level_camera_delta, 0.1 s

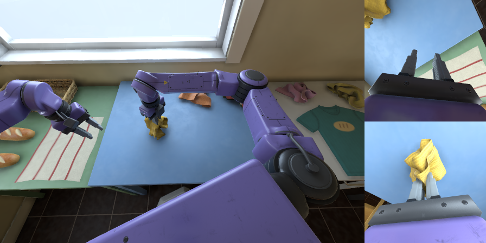R -115 511 336, 0 100 1, 55 -1 83, 11. L -348 471 256, 26 96 1, -70 20 -68, 39. Base. Head -24 57. Camera 1434, 0 84 54, 100 0 0

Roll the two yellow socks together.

R493504485500497500495 L500500500 B500500500
